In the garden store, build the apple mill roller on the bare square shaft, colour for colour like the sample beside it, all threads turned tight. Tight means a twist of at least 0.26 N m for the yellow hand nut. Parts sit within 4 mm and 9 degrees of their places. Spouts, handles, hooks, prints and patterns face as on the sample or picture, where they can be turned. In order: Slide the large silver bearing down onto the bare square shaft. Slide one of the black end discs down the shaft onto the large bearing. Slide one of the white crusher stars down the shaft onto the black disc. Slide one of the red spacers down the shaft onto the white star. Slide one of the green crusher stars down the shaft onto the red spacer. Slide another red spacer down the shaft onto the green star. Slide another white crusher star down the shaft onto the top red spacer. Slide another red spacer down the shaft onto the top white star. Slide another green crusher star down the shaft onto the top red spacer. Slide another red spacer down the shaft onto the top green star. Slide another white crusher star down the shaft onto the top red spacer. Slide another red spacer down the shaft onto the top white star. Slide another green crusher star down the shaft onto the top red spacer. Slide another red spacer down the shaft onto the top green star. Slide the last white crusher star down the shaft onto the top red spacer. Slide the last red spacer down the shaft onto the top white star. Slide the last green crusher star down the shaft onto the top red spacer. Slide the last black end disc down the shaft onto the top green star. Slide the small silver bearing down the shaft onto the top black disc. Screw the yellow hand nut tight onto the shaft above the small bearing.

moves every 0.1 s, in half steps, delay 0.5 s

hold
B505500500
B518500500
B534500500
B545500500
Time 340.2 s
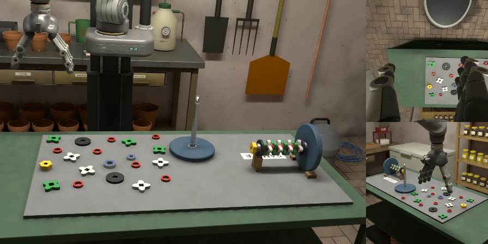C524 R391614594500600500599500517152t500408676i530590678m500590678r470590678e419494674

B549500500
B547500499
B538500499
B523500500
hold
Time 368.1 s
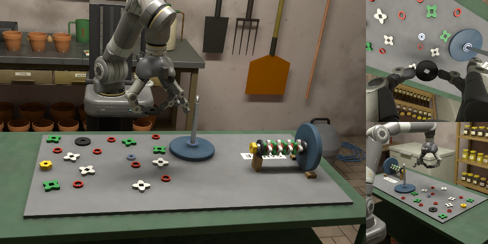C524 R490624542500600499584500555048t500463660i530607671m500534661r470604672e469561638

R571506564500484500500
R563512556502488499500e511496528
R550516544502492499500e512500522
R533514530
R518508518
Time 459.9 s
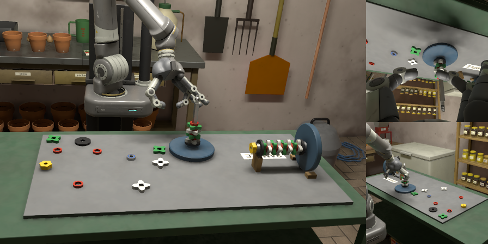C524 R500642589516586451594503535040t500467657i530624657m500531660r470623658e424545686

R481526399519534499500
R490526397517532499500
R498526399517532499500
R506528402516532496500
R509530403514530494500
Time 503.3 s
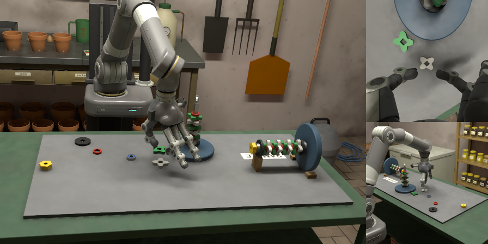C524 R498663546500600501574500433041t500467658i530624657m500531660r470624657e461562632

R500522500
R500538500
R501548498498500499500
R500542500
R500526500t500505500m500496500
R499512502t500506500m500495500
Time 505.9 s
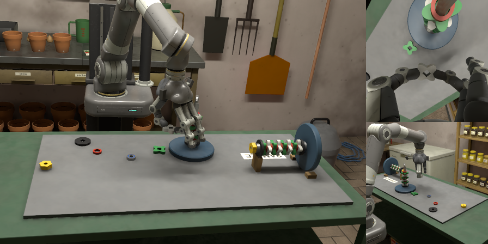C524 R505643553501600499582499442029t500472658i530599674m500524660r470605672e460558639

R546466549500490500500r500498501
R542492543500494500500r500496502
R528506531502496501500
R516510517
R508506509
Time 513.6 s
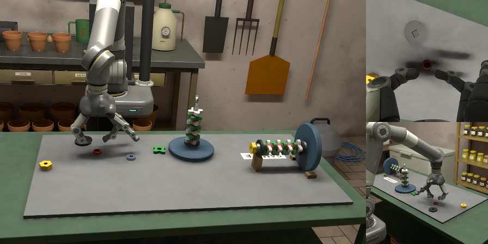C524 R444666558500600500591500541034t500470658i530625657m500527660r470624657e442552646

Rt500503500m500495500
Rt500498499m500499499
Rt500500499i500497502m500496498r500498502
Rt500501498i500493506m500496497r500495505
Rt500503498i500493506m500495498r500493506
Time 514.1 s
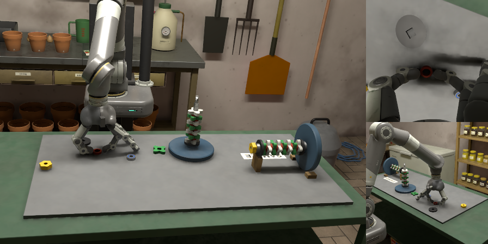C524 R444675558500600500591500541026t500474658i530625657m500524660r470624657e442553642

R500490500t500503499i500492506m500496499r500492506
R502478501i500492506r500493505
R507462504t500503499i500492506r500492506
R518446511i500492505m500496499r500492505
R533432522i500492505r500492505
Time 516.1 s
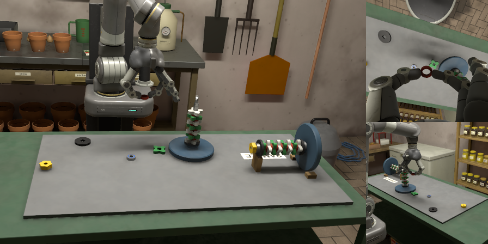C524 R482629580500600499591500541023t500475658i530604671m500521660r470604672e441546669

R579498471
R562502472
R539502480
R522502488
R510500495
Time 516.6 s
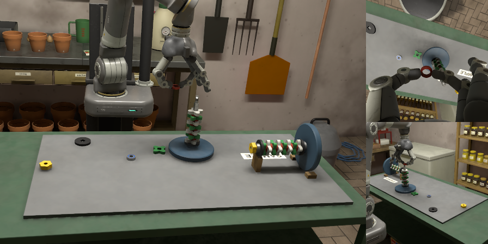C524 R508619579500600500591500541023t500475658i530605671m500521660r470604671e450548659

hold
hold
R498500499
hold
hold
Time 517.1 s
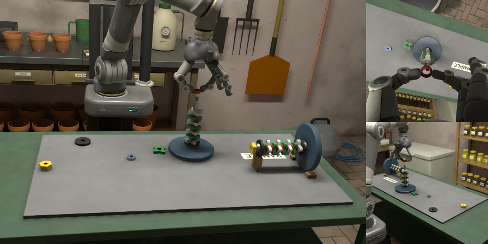C524 R524619573500600500591500541023t500475658i530605671m500521660r470605671e459554648

R499506502
R499512502
R500514500
R500516500
R500522500
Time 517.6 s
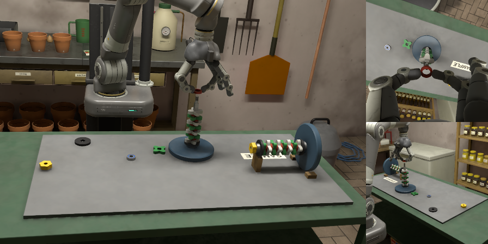C524 R524619573500600500591500541023t500475658i530605671m500521660r470605671e459554648

R500528500
R498530499
R498528499
R500530500e507500504
R500532500
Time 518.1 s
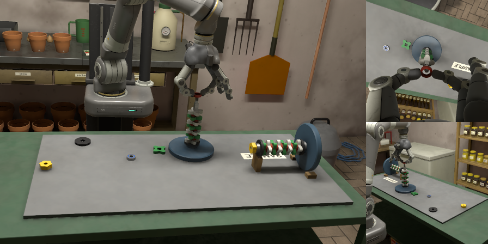C524 R524623573500600500591500541023t500475658i530605671m500521660r470605671e459554648

R500526500t500502500
R500528500r500501500
R502528501t500500502i500505497m500498501r500506497
Rt500496503i500513491m500502502r500514491
Rt500495504i500516489m500505502r500517488
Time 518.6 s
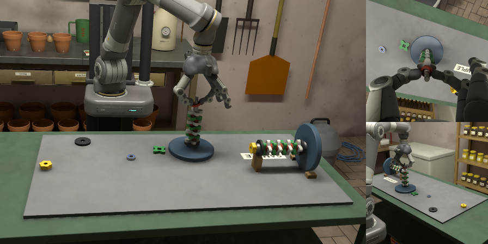C524 R524631573501600499591500541020t500476656i530605671m500520659r470605671e460554649

Rt500494504i500514489m500506502r500513490
Rt500493506m500505502r500507494
Rt500492508m500503501
R501518502t500491510m500501501r500503497
R501510502t500489511m500499500
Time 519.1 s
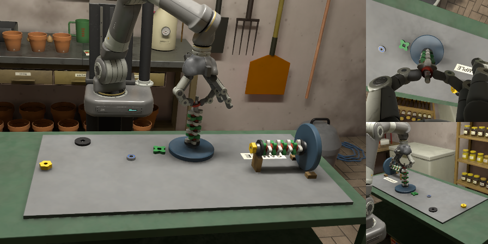C524 R523632573501600499591500541023t500476653i530616664m500523658r470618663e460554649

R502500501t500489508m500501500
R500482500t500498500
R499482502t500502497
Rt500503497
R500498500
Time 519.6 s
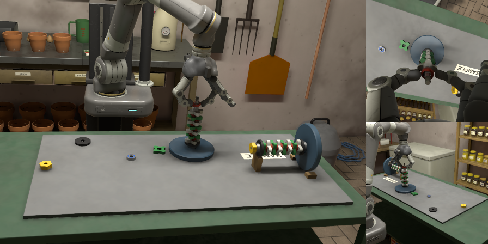C524 R523633573500600499591500541032t500472657i530624657m500528660r470622659e460554649

hold
hold
R497490503t500498500m500502500
R491482510
R474482526500496500500
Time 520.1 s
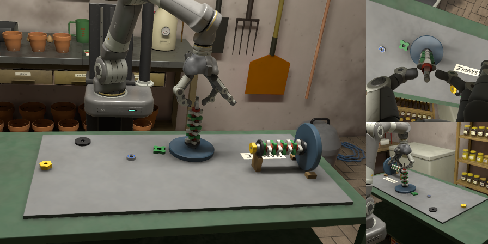C524 R524631573501600500591500541037t500469658i530624657m500529660r470622659e460554649

R460490538500492500500
R456504531500480500500
R460522516500470500500
R468534501499464502500
R472536496499462502500
R476538491502462501500
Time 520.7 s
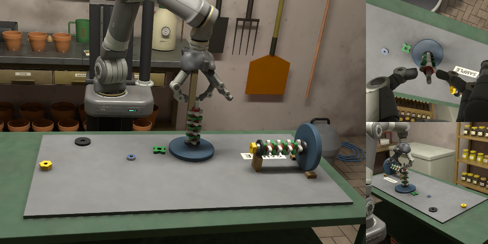C524 R518627578501600500590499544040t500467658i530624657m500531661r470622659e455551654

R477538487502464501500
R479538486500464500500
R481538488498464499500
R479538486500464500500
R480538484500462500500
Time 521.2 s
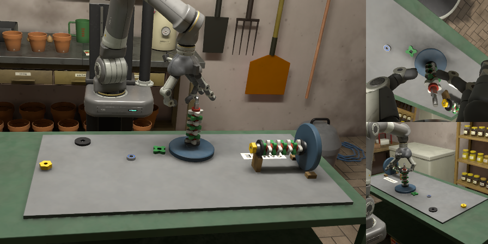C524 R510635580500600500573500569040t500467658i530624657m500531661r470622659e451549658

R482538482500462500500
R482538484500464500500
R480540484498464499500
R482538484498464499500
R482538484500466500500
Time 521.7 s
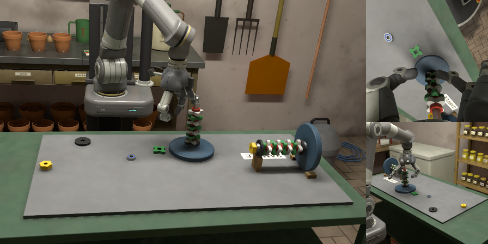C524 R504646576500600500544500590040t500467658i530624657m500531661r470622659e451550655

R482540484500468500500
R482534484500478500500
R486522490498490499500
R493512496
R498504499
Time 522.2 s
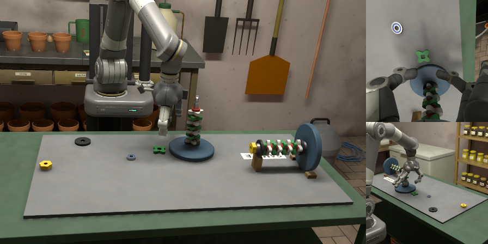C524 R499656571500600500509500600040t500467658i530624657m500531661r470622659e450551650

hold
hold
R500508500
R499522502
R501538502
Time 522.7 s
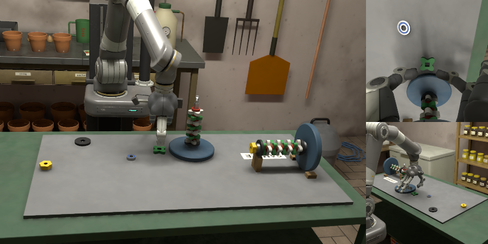C524 R496663568500600500495500600040t500467658i530624657m500531661r470622659e450553646

R501546502
R499540502
R498526501t500506500m500495500r500502498
R498512499
R500504500t500506500m500494500
Rm500494500r500503497
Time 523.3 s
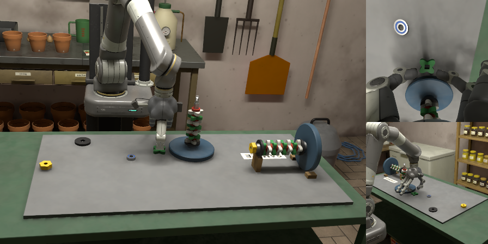C524 R496670569500600500495500600040t500467658i530624657m500531661r470622659e451554643

Rt500498499m500499499
Rt500500499i500498502m500496498r500502498
Rt500502498i500493506m500494497r500499501
Rt500504498i500493506m500493497r500494504
R500490500t500503498i500492506m500495498r500492506
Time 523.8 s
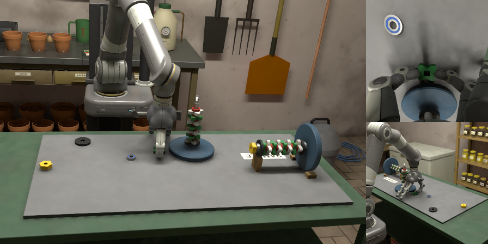C524 R496675569500600500495500600031t500472658i530624657m500526661r470621660e452555642

R500476500t500504498i500492506m500494498r500492506
R501456504500502500500i500492506r500492505
R501438511500506500500t500504499i500492505m500495498r500492505
R504430516500518500500i500492505r500492505
R506432516502530501500i500492505r500492505
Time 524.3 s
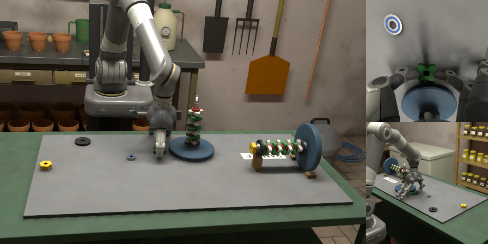C524 R496675569500600500495500600029t500471658i530620661m500524660r470619662e452555642

R503438518502536501500i500492504
R503440520500538500500
R504438522500538500500
R504440522502536501500m500495499r500500499
R505442520502536501500
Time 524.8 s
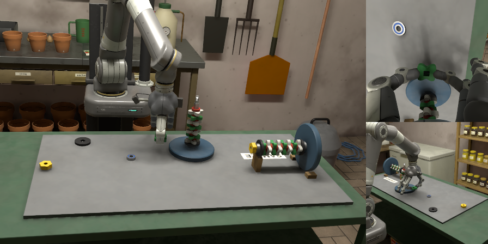C524 R496659571501600499505501600029t500471658i530606671m500524660r470605671e449551650

R507440521501538502500r500499500
R510442522501536502500m500495498
R516444517500536500500
R521444512500536500500
R531446507502536501500
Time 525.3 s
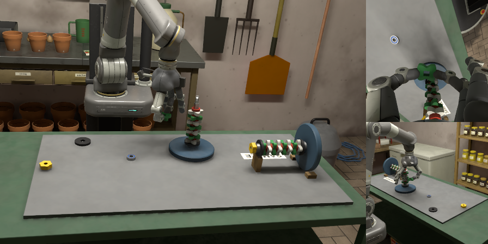C524 R497643577501600500540500592029t500472658i530599674m500524660r470600674e446548659

R540456497502536501500
R547466489500536500500
R553476482500536500500
R557484477500536500500
R556496471500532500500
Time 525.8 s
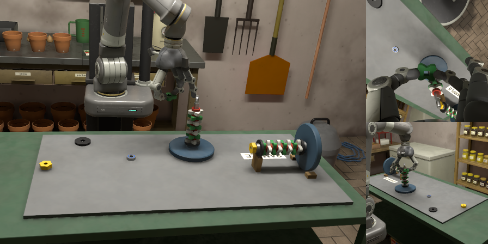C524 R502626582500600499570500571029t500472658i530599674m500524660r470599674e446547662

R553500469500526500500
R540502476501514498500
R525504486
R510500495498500499500
R502500499
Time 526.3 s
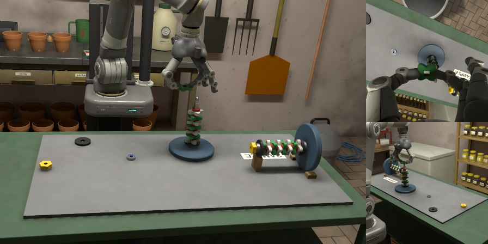C524 R514619578500600500589500545029t500472658i530599674m500524660r470599674e453550655

hold
hold
R498504501
R499510502
R500514500
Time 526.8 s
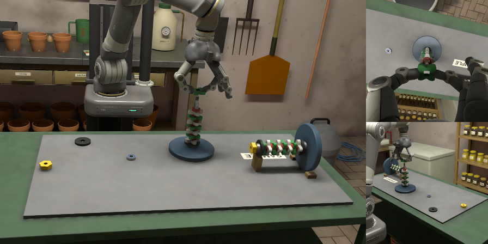C524 R524619573499600500594500534029t500472658i530599674m500524660r470599674e459554647

R500518500
R500524500
R499526502e505500506
R500528500
R500528500
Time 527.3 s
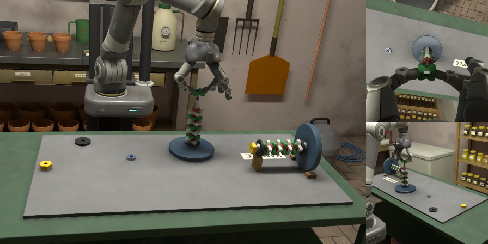C524 R524620573500600500594500534029t500472658i530599674m500524660r470599674e459554648

R498526499
R498522499
R500516500t500503499i500501499m500496498r500501499
R500510500t500501499i500502499m500497499r500502499
R500506500t500501500i500501500m500499500r500501500
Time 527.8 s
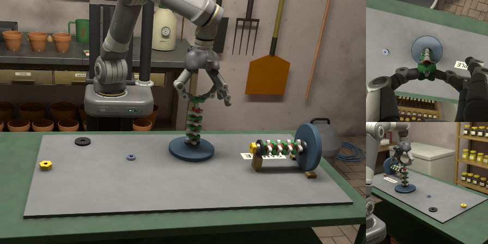C524 R524627573499600500594501534029t500472658i530599674m500524660r470599674e460554648

Rt500499500i500499501m500501500r500499501
Rt500498500m500502500
Rt500496500m500503500
Rt500496500m500503500
Rt500498500i500508495m500503500r500508495
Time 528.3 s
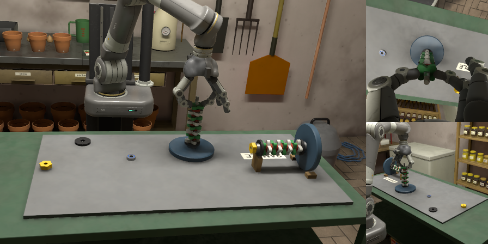C524 R524633573500600500594500534029t500472658i530600673m500524660r470601673e460554648

R500498500t500498500i500516490m500504500r500516490
R500488500t500493504i500516490m500510506r500516490
R498476499t500492506i500513491r500516489
R496452501i500510492r500510492
R492432500i500508494r500507494
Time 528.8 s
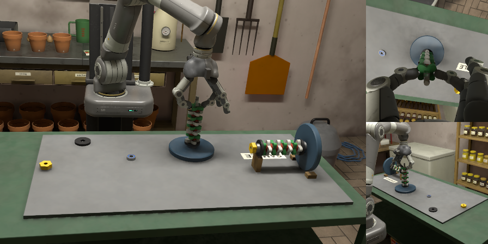C524 R524633573500600500594500534035t500469658i530599674m500527661r470599674e460554648

R477416500m500501500
R458416500i500502498r500505496
R431442501
R408478500i500501499r500503497
R399510498502500501500i500503497
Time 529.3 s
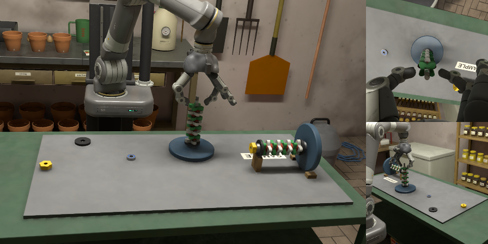C524 R523627573500600500594500534053t500461663i530619662m500538666r470622660e459554648

R401530498i500503497
R404546499500498500500t500499500i500505496
R406552500
R408556500i500505496
R413560500
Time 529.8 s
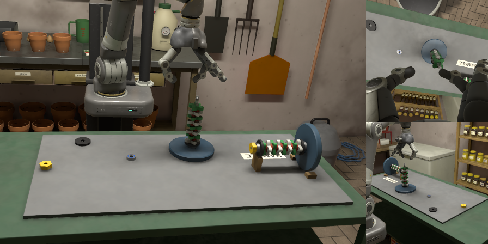C524 R506610573500600500594500534055t500460664i530621660m500538666r470624657e450549656

R415562500
R413564500
R415564500499498502500
R415564500
R415564500
